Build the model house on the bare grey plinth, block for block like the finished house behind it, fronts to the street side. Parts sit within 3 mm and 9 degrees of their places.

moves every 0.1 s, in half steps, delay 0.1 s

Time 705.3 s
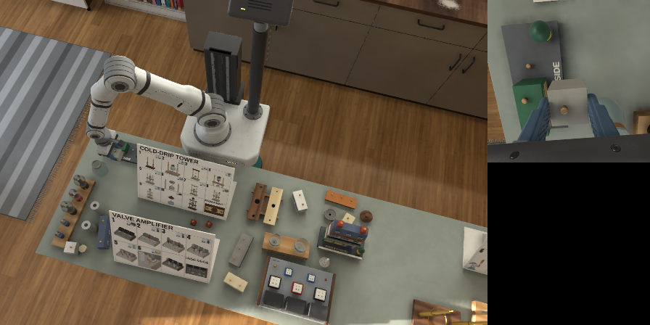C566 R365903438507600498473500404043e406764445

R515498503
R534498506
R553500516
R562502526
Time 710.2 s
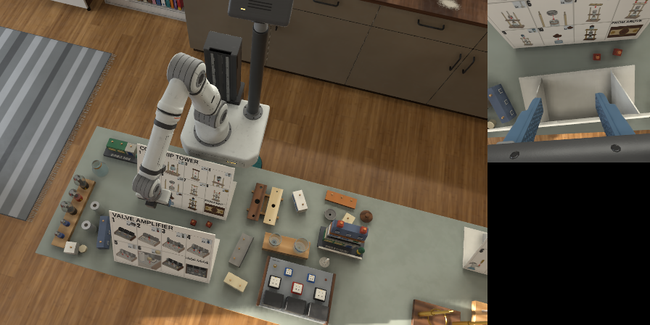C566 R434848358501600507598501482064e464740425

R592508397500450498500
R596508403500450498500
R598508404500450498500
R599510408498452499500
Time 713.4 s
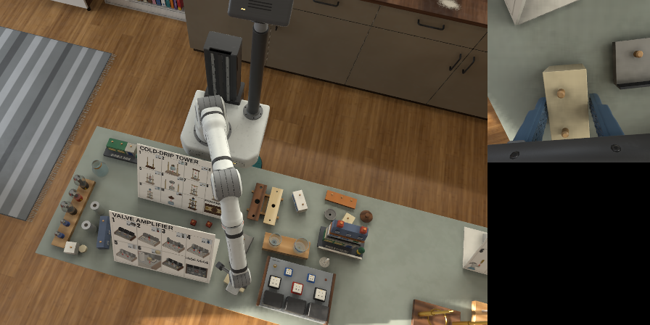C566 R500922298494600503549500587044e492799361

R500502500500500500490
R500502500500500500490
R500502500500500500490
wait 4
R499482502500502500500
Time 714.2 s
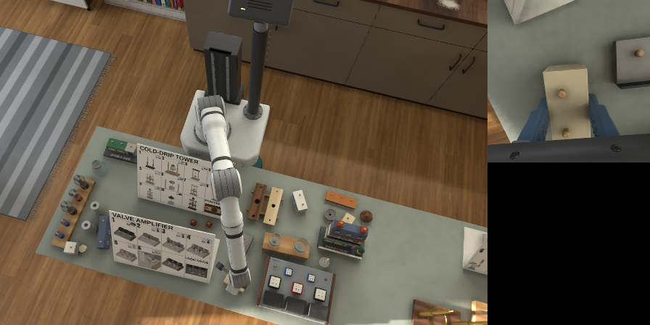C566 R500921298494600504549500587043e492799361

R499456502500504500500
R498418500500510500500
R499390502500518500500
R495374503500524500500
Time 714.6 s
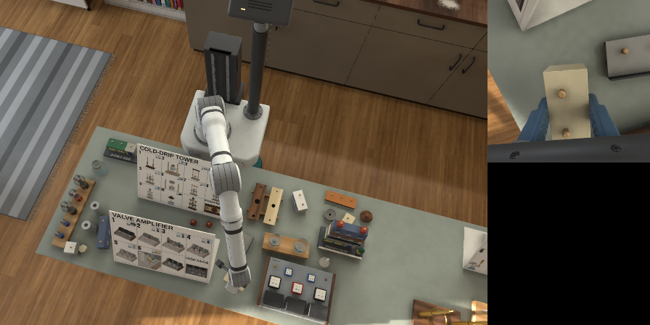C566 R499906298494600504556500583043e491788366

R489372507500526500500
R486372510500528500500
R481372513502532500500
R474374519502534500500
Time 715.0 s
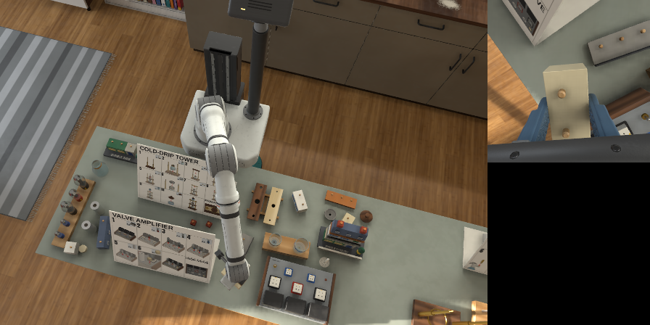C566 R497879300495600505572500570043e488773376

R466378523500534500500
R458384531500536500500
R447390538502540500500
R433402547502540500500
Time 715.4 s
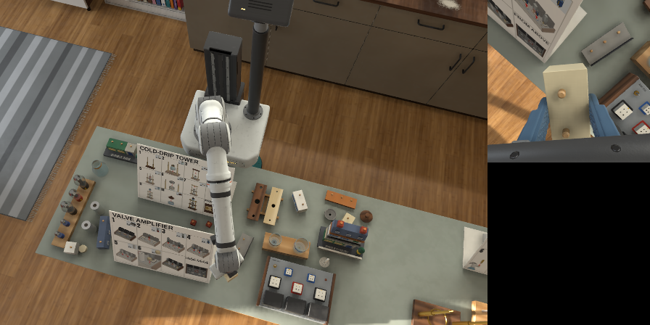C566 R486852308497600506590500544043e482759388

R421418554500542500500
R409440565500542502500
R402460571502544501500
R396484573502544500500
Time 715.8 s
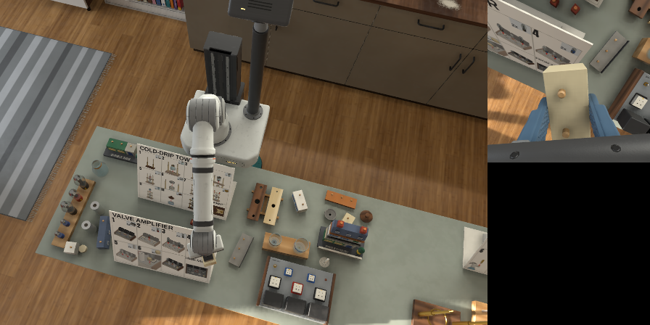C566 R469841320499600506598500518043e474749402

R395502575500546500500
R395512577500546502500
R400514578502546501500
R402516579502546500500
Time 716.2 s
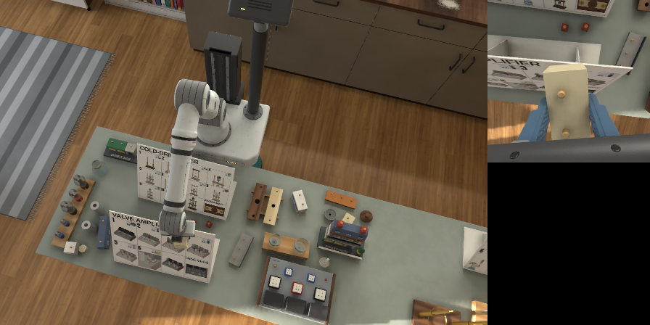C566 R447843336501600507599500484043e466744412

R402516581500548500500
R404516587500548502500
R407516591500548502500
R411516592500546502500
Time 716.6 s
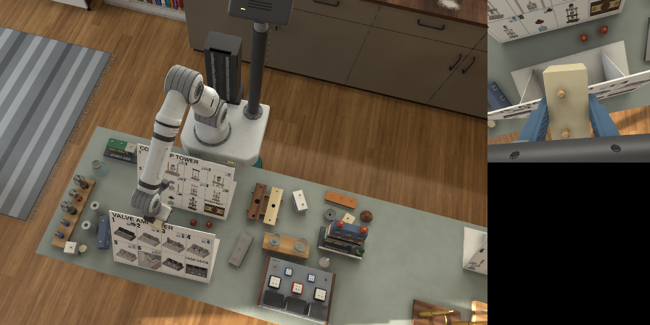C566 R427846354504600506587499450043e460741422

R414516593500546500500
R414516595500546500500
R417518598502546501500
R419518600502546501500
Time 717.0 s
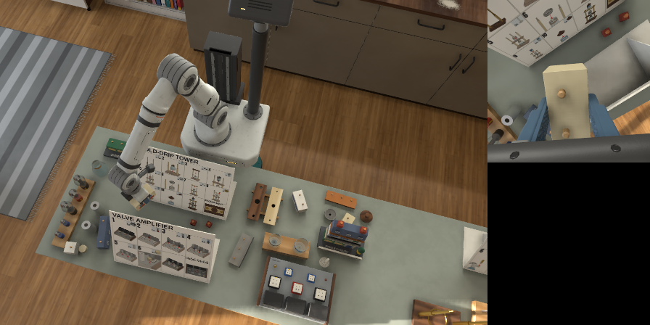C566 R408850374506600504565499424043e455740429

R424516601502544501500
R425516605500544502500
R427518606500542502500
R431520607502540500500
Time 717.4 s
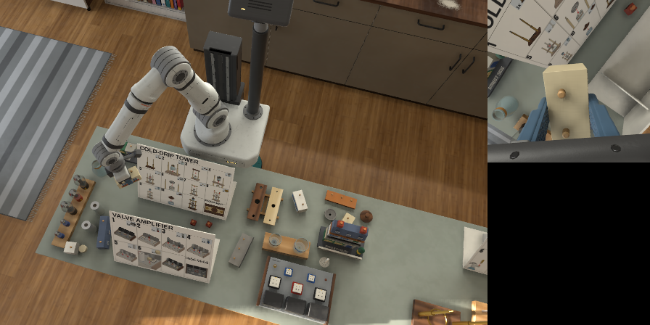C566 R393854396507600502537499407043e450740436

R431524607502540500500
R433534607500538502500
R435544604500536502500
R437556598502534501500
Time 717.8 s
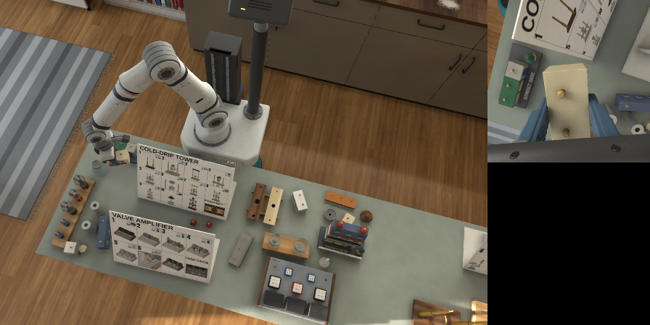C566 R379861418507600500509499400043e440742441

R440568591502534501500
R449586578500532502500
R458600566500528500500
R469610549502524500500
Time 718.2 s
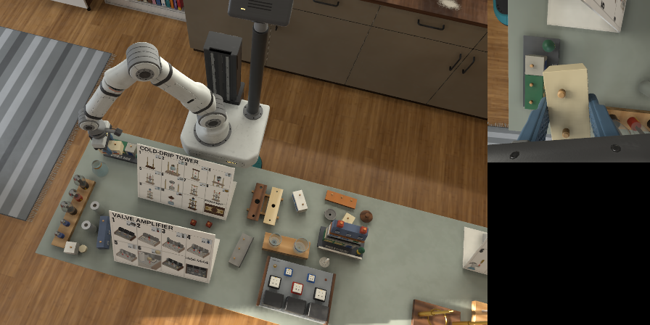C566 R367881436508600498483500401043e423750445

R479610532502522501500
R489588515500516502500
R497562505500510502500
R499532502
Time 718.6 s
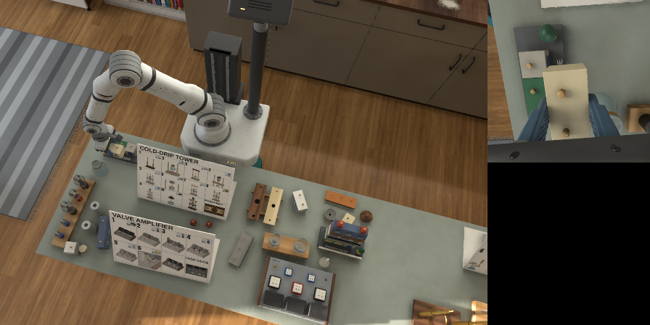C566 R365898439507600498473500404043e410760446

hold
R500500500
hold
R502500500
R509500510
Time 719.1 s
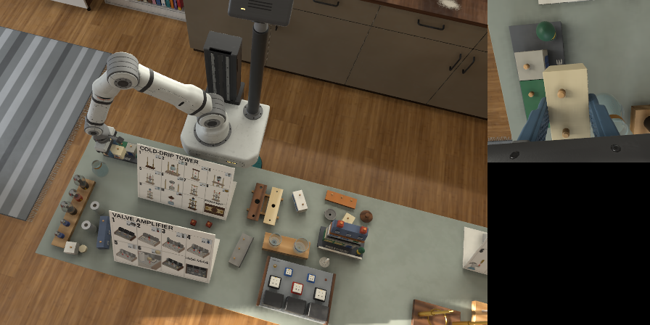C566 R364898439506600498473500404043e409761446

R516500525
R529504542
R535508551
R532516546
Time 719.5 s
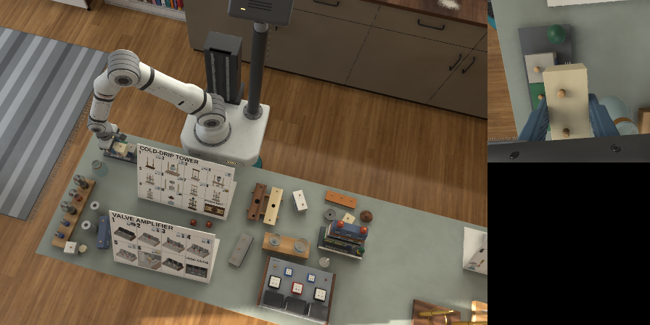C566 R369899446506600498473500404043e410760450

R525522533
R515522519
R504518507
R500516502
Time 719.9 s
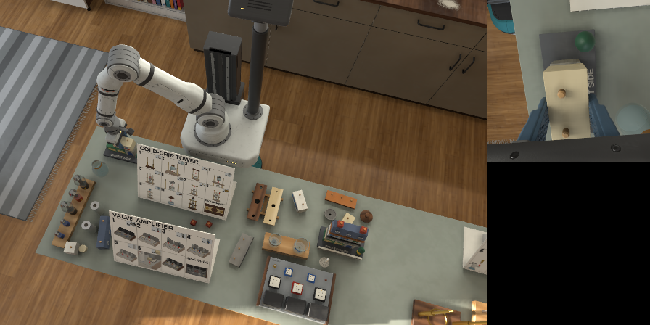C566 R373903452506600498473500404043e408761453

R500514500
R500512500
R500512500
R500508500
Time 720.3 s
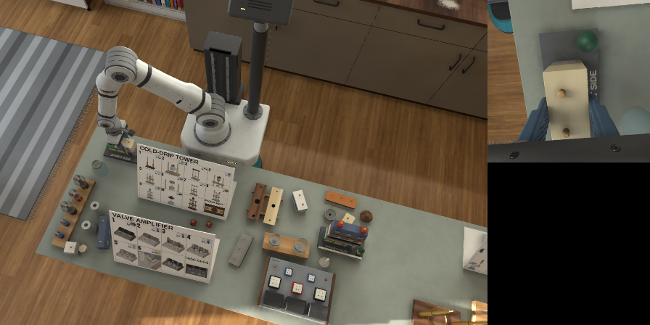C566 R373907452506600498473500404043e406764453

hold
hold
R500502500500500500515
hold
hold
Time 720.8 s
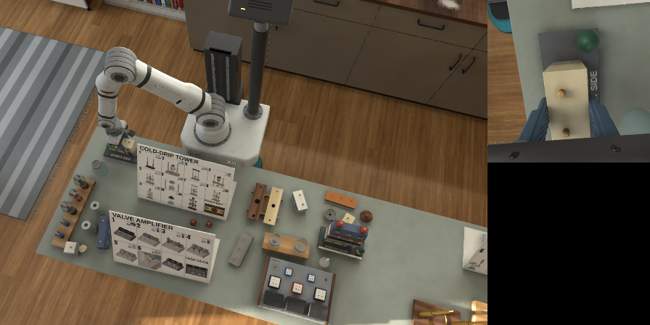C566 R373907452506600498473500404048e405764453

hold
hold
hold
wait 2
R500478500
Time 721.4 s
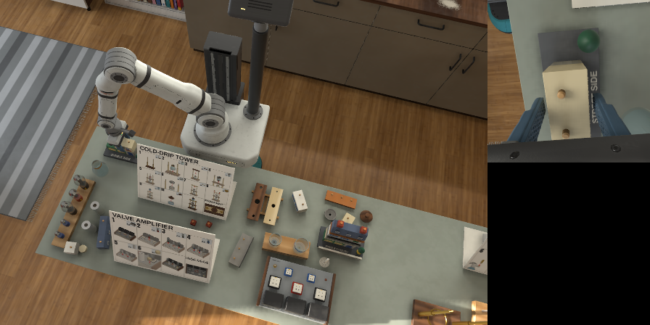C566 R373907452506600498473500404058e405764453

R500452500
R503418497500498500500
R505392497500494500500
R510376491500492500500
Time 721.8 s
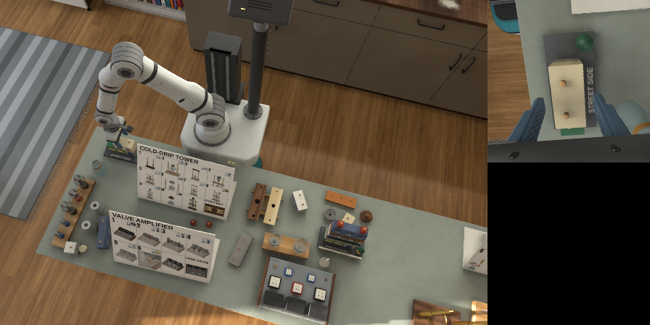C566 R374891452506600499475500403058e418753453

R518372487500492500500
R528376479500490500500
R538380470500490500500
R552388459500488500500
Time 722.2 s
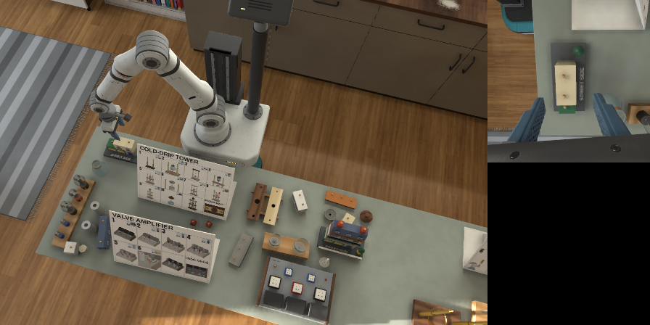C566 R381862447505600499483500402058e442741452

R562398452500488500500
R577414442500488498500
R587430434500486498503
R594446428500486500500
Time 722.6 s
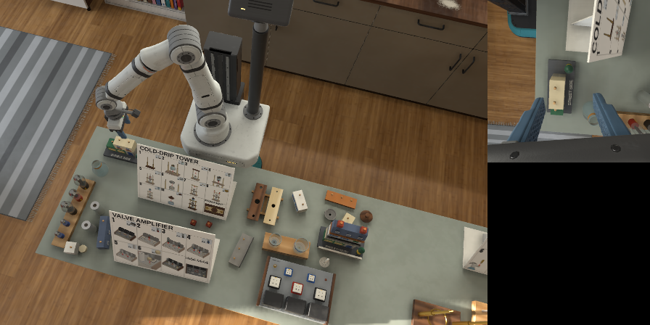C566 R395846436505600500491500400058e467735451

R599460424500486500500
R604476421500486498500
R606488419498484499500
R606498419498484499500
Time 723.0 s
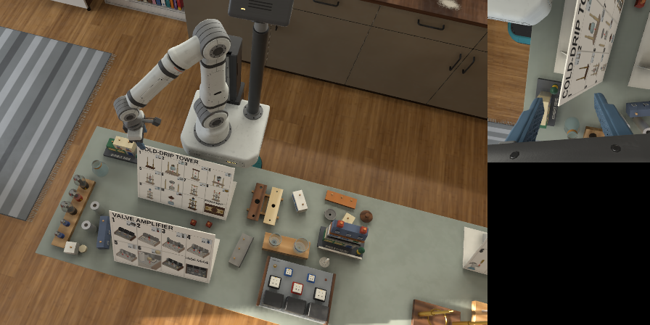C566 R420840418504600501503501400061e485735458

R606504421498484499500
R606510421500484498500
R609516422500484498500
R611516424498484499500
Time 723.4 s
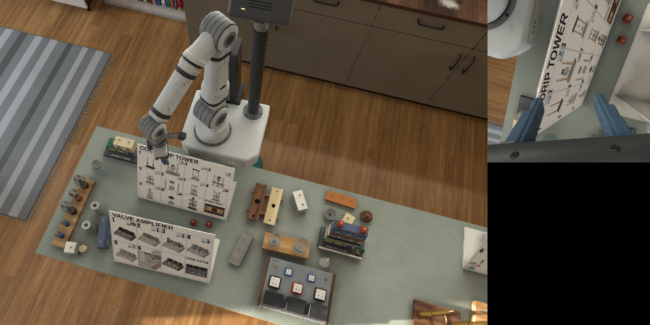C566 R442842402503600502515501401061e486736466

R612516429498482499500
R615516433498482499500
R618516434498482499503
R619516438498482499500
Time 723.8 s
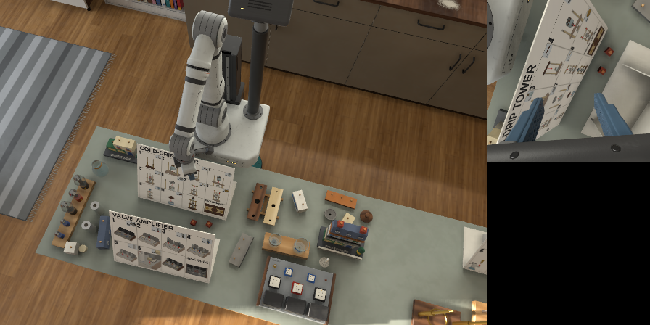C566 R466845388502600501528501404064e478735465

R622518442500484498500
R623518447499484496500
R626518451499482496500
R627516457498482499500
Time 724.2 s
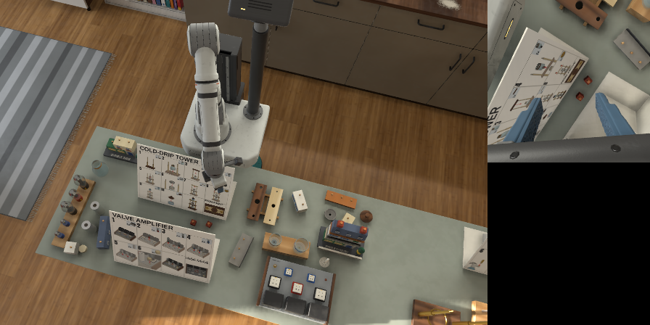C566 R489848379502600502538501408064e476735452

R628516459498482499500
R629518462500482498500
R630518468500482498500
R631518472500484498500
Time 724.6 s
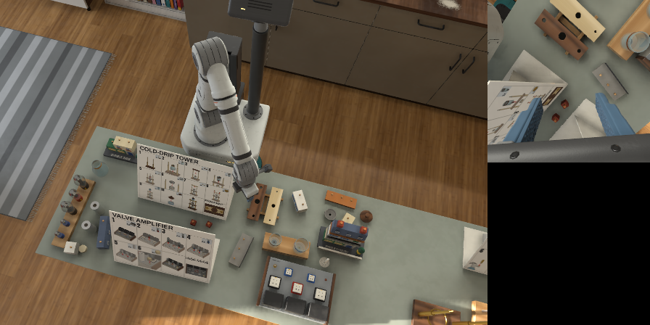C566 R516851372501600501550501414064e484736437

R632518476500484498500
R633518480500482498500
R634518484500482498500
R633518490500484498500
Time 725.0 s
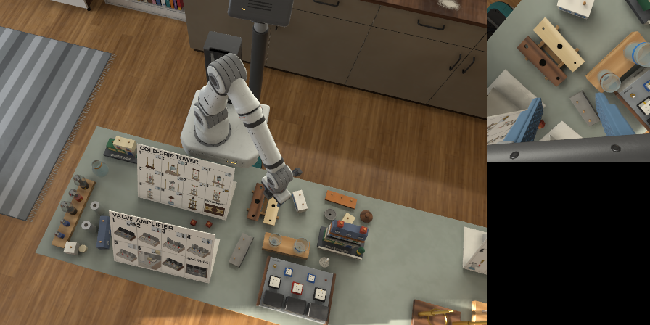C566 R543855368501600501561501420064e497741426

R634520492500486498500
R632522495500484500500
R632524495500484500500
R632528495498486499500
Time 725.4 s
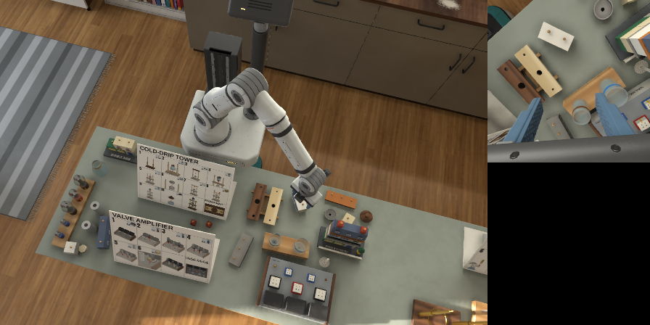C566 R574859366500600501570501429064e514749418

R632534495498486499500
R629540497500486498500
R627548496500488498500
R623558497500488498500
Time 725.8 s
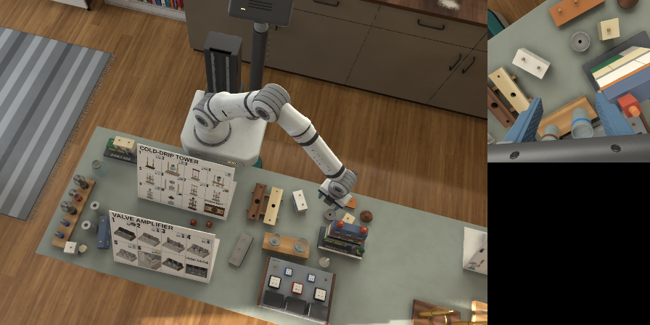C566 R598866366500600500576500435064e532763413

R616568496500488500500
R607582499500488500500
R594596498500490498500
R572608499500492498500
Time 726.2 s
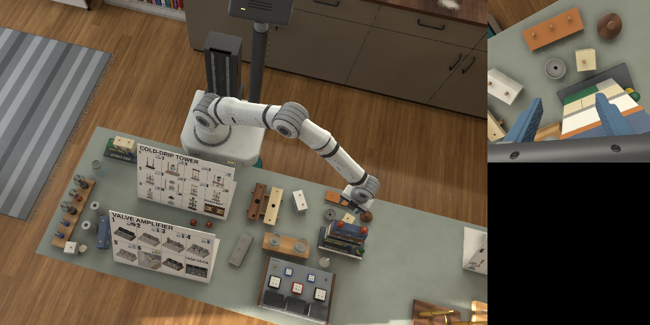C566 R622884365499600500581501442064e549783408

R549612498500492498500
R529594499500494498500
R513566501500496498500
R504534501
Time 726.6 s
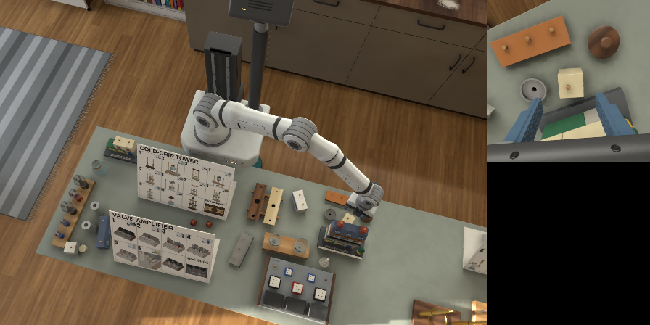C566 R627900365499600500583501445064e557799406

R502512500
R500504500
hold
hold
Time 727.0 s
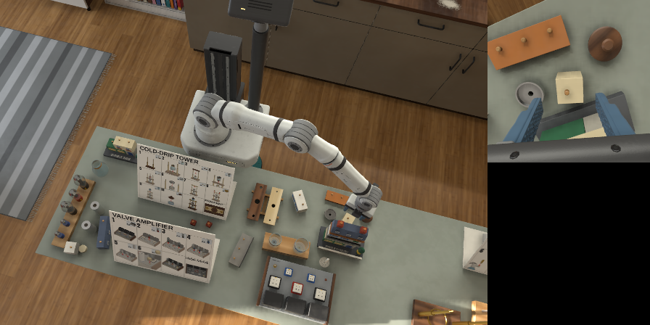C566 R628902365500600500584500445064e557800406

hold
R499512496500500500497
R496528493500502500500
R494548491500504500500
R496558493500504500496
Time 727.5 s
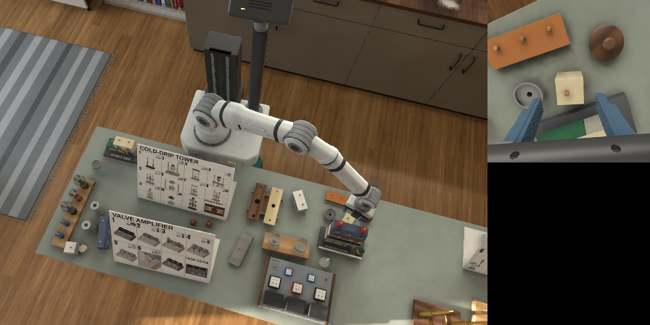C566 R627906364500600500583500444061e558803404

R497556497
R500546498
R500532500
R498522500500500500460
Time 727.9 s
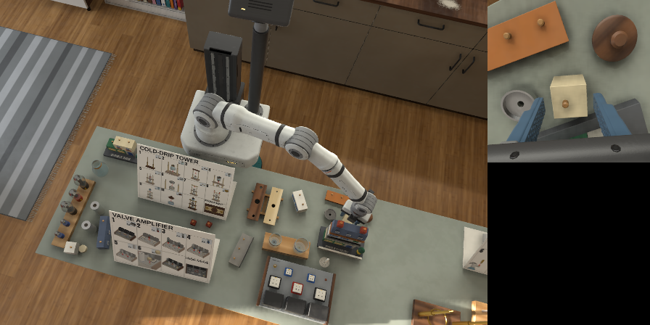C566 R627917363500600500582500443059e559811403

R500510500500500500460
R500504500500500498460
R500502502500500498490
R500502502500500500490
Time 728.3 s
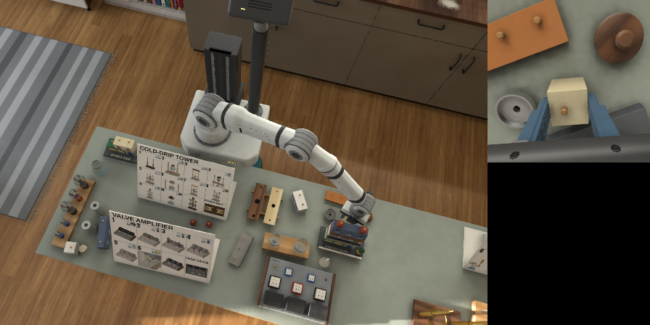C566 R627919363500600500582500443043e559811403

R500502502500500500490
R500502500500500500500
hold
hold
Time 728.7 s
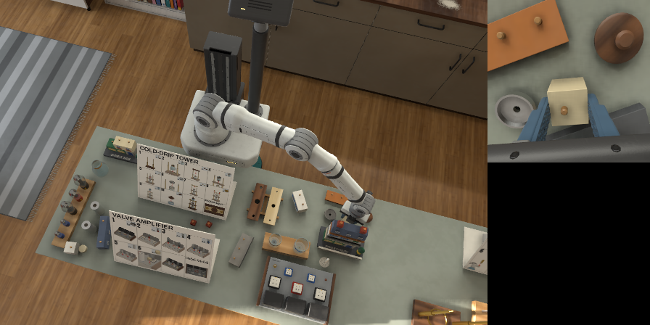C566 R627919363500600500582500443043e560811403

R500480500
R500452500500502500500
R498414500500504500500
R494388499500506500500
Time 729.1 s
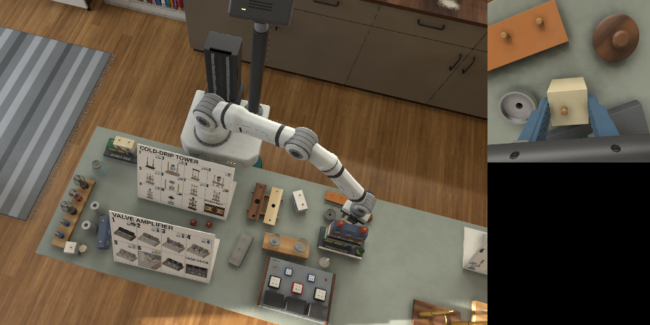C566 R627913363500600500582500442043e558804404

R487372499500508500500
R482368500500508500500
R473368500500508502500
R465370500500510502500
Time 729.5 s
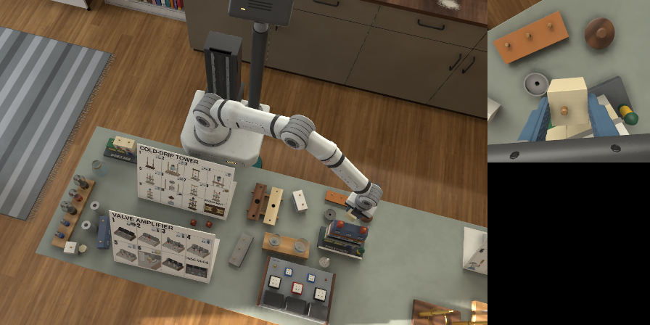C566 R623886363501600500579499438043e550786407

R452376499500510502500
R440380498500510500500
R428388499500512500500
R416398500500512502500
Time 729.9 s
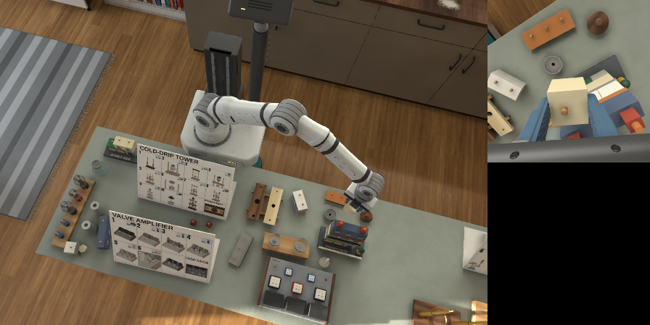C566 R612860363501600500574499432043e537768412

R403410499500512502500
R393422499500512502500
R383436500500512500500
R376450499500514500500
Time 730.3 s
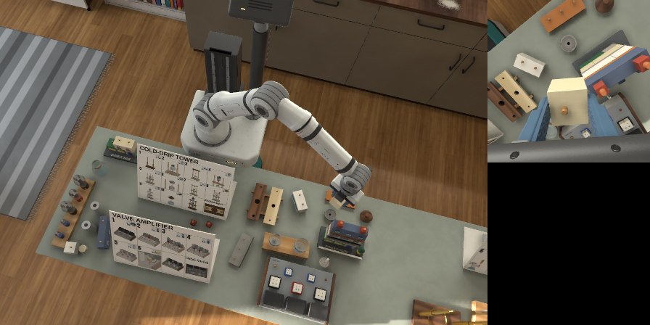C566 R591841363500600499567499426043e519752418

R370464499502514501500
R368476499502514501500
R366488500500514502500
R364494500500514502500
